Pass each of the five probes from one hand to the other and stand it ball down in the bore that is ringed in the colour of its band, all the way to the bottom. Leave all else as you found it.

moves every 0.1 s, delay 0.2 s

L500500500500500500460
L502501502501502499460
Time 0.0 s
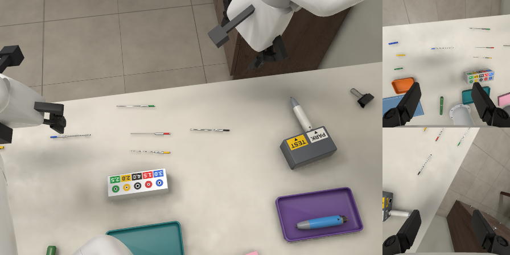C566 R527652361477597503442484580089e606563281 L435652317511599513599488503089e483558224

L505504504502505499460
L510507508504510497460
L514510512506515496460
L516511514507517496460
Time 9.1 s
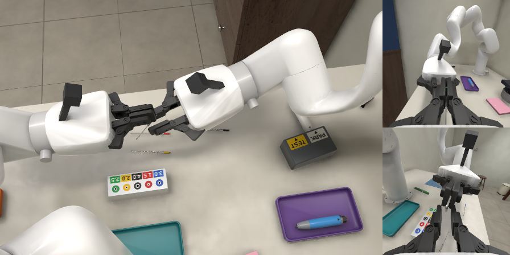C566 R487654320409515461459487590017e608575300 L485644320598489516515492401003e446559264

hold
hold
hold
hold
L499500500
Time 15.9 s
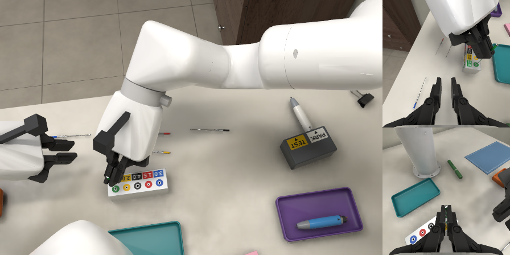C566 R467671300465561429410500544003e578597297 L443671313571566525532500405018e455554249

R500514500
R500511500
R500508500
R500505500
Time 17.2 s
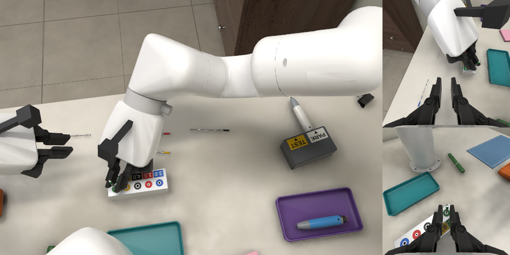C566 R467679300465561429410500544017e576601298 L443661313571566525533501405018e461553242

R523473511499505501500e521466498 L532489506499508506500
R536472510498509503500e534451495 L539498507499509508500
R546479505497513505500 L538505507499509508500
R552488500495514505500 L539517507499509508500
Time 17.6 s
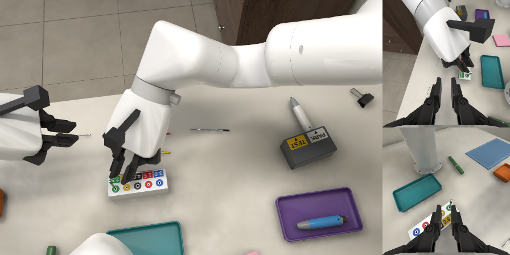C566 R472671303462560430412499547018e581593298 L451652314569570519526501403018e470554234

R552489497496515505500 L540529507499509508500
R551491495496514504500 L540537507499509508500
R551493495495514504500 L539541507499509508500
R551493496495514505500 L538542507500509508500
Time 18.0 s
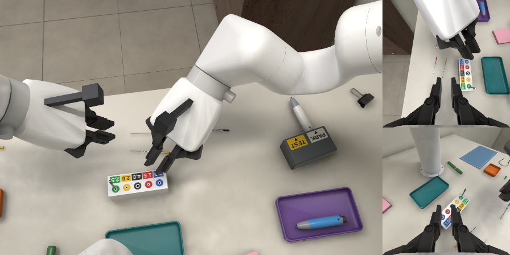C566 R491664305445554436422496563018e598574293 L466657317562578509514501401018e473555232

R550492496496514505500 L538543507500509508500
R541493496496512504500 L531539506500507507500
R530495497497508503500 L523531504500505506500
R517498499498504502500 L512520503
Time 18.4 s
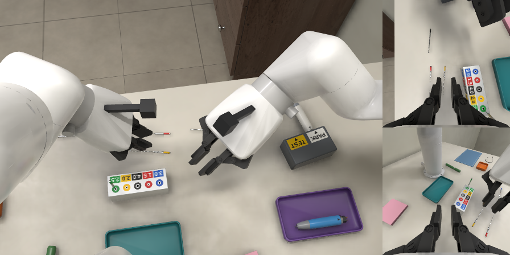C566 R511661303430547446437495577018e612562282 L481674320554584500500500400018e468553242

L505512501
hold
hold
hold
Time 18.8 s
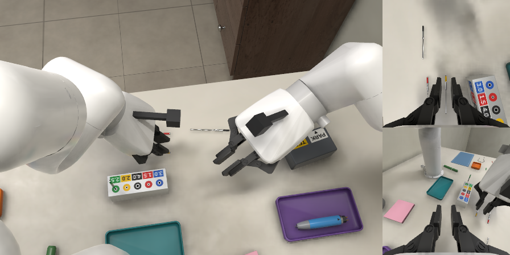C566 R519660303424543451444495582018e615559276 L488683321550587498496500400018e465554251

hold
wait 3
L505504500
L510509500
L513513499
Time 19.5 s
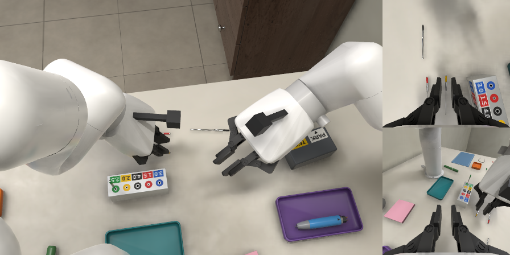C566 R519660303425543450443496582018e615559277 L488683321550587498496500400018e465554252

L511513500
L508511499
L504509499
L501505500
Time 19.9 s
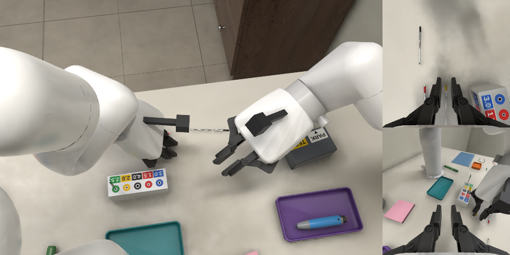C566 R519660303425543450443496582018e615559277 L492688321550587498496500400018e463555256

L500503500
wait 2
L500501500500500500491
L500501500500500500491
L500501500500500500491
